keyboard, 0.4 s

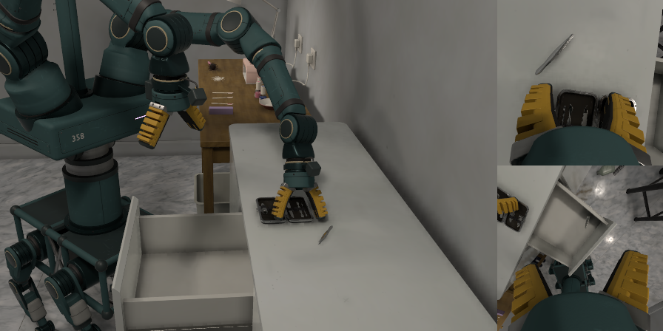R -139 379 931, 0 100 0, -64 0 -77, 87. L 126 599 1015, 3 88 -47, -99 -3 -11, 68. Camera 1363, 1 42 91, 100 -2 0

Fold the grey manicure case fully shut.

L> r1 w1 x12
